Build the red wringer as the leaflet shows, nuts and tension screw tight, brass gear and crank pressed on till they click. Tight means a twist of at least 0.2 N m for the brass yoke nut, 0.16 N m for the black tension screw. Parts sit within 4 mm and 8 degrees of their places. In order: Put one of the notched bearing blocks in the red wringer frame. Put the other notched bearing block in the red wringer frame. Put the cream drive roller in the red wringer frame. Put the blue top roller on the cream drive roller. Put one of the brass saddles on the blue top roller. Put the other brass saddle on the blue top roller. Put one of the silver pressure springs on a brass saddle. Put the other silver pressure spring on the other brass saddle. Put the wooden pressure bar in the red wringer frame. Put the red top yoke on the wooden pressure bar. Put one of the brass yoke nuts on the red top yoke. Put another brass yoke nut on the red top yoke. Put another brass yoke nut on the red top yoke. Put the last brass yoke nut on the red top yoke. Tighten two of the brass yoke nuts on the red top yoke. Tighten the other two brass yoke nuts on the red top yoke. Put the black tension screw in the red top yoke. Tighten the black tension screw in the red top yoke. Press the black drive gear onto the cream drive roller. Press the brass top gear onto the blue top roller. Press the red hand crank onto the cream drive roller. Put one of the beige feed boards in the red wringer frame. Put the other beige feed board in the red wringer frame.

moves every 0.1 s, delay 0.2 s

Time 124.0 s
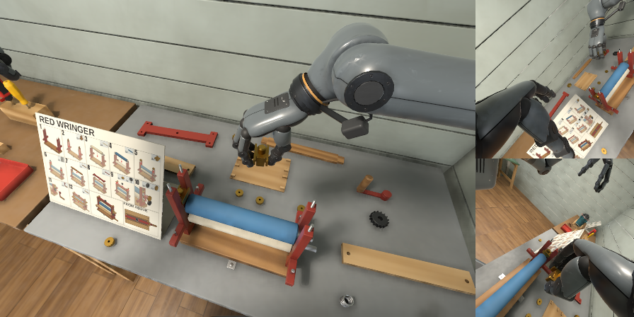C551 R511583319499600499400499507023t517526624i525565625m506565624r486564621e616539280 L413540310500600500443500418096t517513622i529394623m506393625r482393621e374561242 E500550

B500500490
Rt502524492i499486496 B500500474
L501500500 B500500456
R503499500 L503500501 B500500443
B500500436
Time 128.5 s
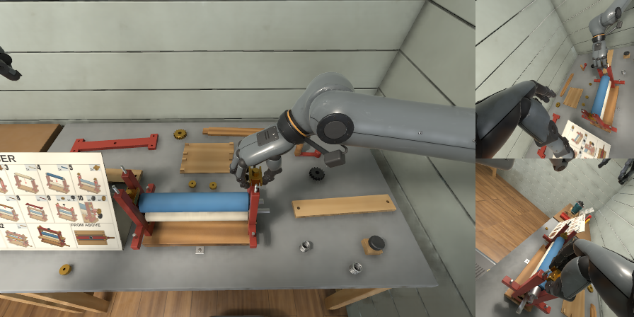C551 R510602319498600499400498494022t517526624i525565625m506565624r486564621e614549284 L413540310500600500443500418096t517513622i529394623m506393625r482393621e374561242 E500550

R500504499
Rt503523493r500496498
hold
hold
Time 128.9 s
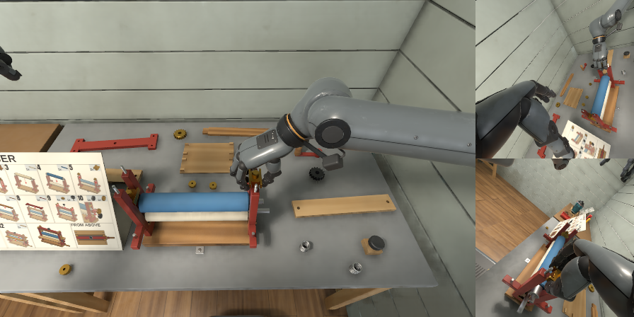C551 R510604319498600499400498494022t517526624i525565625m506565624r486564621e614550284 L413540310500600500443500418096t517513622i529394623m506393625r482393621e373561242 E500550

Rt503524493r500497499
R500500500
R500503500
R500506499
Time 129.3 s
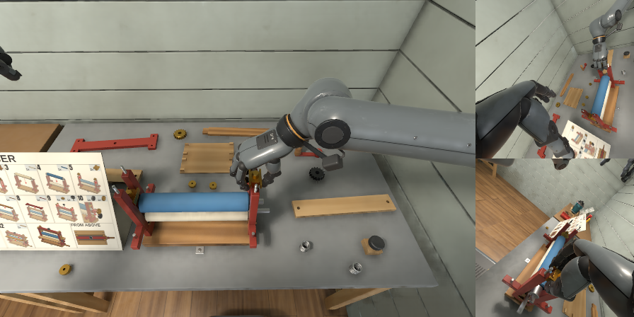C551 R510604319498600499400498494023t517526624i525565625m506565624r486564621e614550284 L413540310500600500443500418096t517513622i529394623m506393625r482393621e374561242 E500550

R500507499
R500508500
R501512500
R501515499e498504501
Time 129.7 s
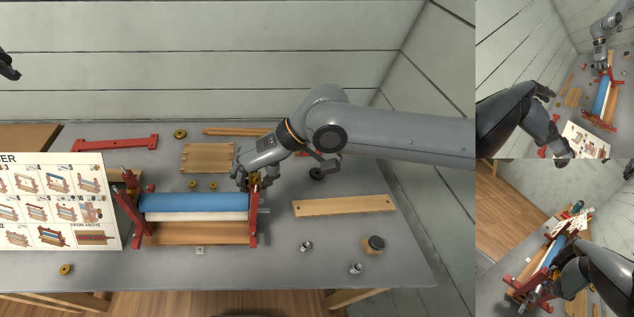C551 R510607319498600499400498494023t517526624i525565625m506565624r486564621e614551284 L413540310500600500443500418096t517513622i529394623m506393625r482393621e374561242 E500550

R500519499e499504501
R500521499
R500519499
R500516499
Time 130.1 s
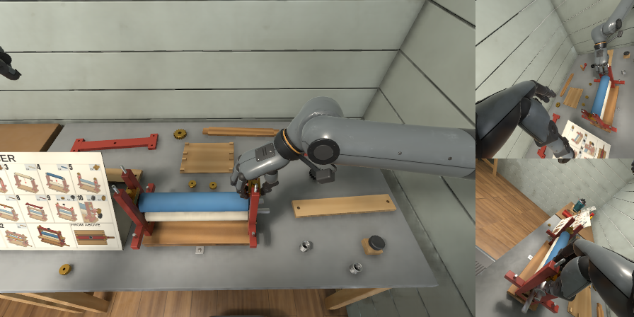C551 R510615319498600499400498494023t517526624i525565625m506565624r486564621e614554284 L413540310500600500443500418096t517513622i529394623m506393625r482393621e373561242 E500550

R500512499
R500509499t502518495i499490497m500495498r500498500
R501506499t500506499i500496499m500498500r500499500
Rt500499500i500501500m500501500r500501500
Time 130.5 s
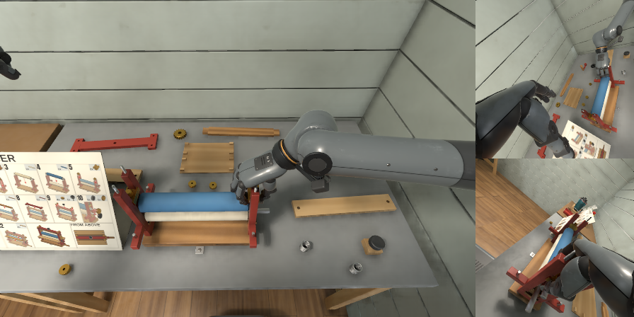C551 R510620319498600499400498494023t517526624i525565625m506565624r486564621e613557285 L413540310500600500443500418096t517513622i529394623m506393625r482393621e373561242 E500550

Rt500499500i500502500m500502500
Rt500499500i500502500m500503500r500502500
Rt500499500i500503500m500504501r500503500
Rt500496500i501507500m500507501r499507500
